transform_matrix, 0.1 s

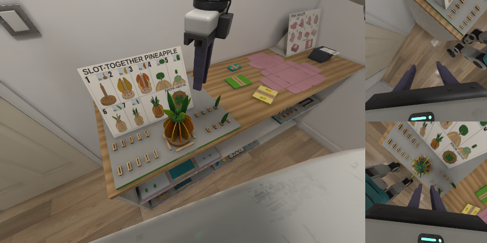R 431 -170 309, 1 0 -100, 72 -70 0, 27. L 406 473 332, 0 0 -100, -57 -82 0, 70. Base. Head -18 52. Camera 141 -23 532, 59 -19 -79, -31 -95 0
right matrix: 0.697 0.717 0.005 0.431 0.717 -0.697 0.002 -0.170 0.005 0.002 -1.000 0.309; gripper: 0.027
left matrix: 0.822 -0.569 0.001 0.406 -0.569 -0.822 0.001 0.473 0.000 -0.001 -1.000 0.332; gripper: 0.070
base: 0.000 0.000 0.000
head: -0.314 0.906

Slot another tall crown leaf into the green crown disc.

right matrix: 0.840 0.542 -0.002 0.433 0.542 -0.840 0.005 -0.226 0.001 -0.005 -1.000 0.270
left matrix: 0.822 -0.569 0.000 0.407 -0.569 -0.822 0.002 0.472 -0.001 -0.002 -1.000 0.332
